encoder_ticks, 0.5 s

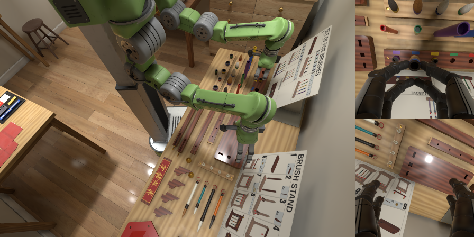R joints 31 -26 91 50 115 154 -6, 412 -401 177, 0 0 -100, 0 100 0, 126, tips 18 -74 147, 18 74 147, -18 74 147, -18 -74 147. L joints -26 17 52 37 51 -136 -36, 549 -28 131, -2 1 -100, 38 92 0, 16, tips 18 15 146, 18 -17 147, -18 -7 143, -18 6 143. Torso joints 730. Base. Camera 279 -664 866, -16 47 -87, 99 7 -15
2405,1756,3078,2620,3355,3798,1974,126,18,-74,147,18,74,147,-18,74,147,-18,-74,147,1756,2242,2635,2472,2630,500,1642,16,18,15,146,18,-17,147,-18,-7,143,-18,6,143,730,0,0,2048

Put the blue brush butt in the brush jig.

2406,1755,3080,2619,3355,3799,1973,126,18,-74,147,18,74,147,-18,74,147,-18,-74,147,1758,2338,2443,2463,2504,696,1512,1,18,6,143,18,-4,142,-18,-4,142,-18,3,142,730,0,0,2048
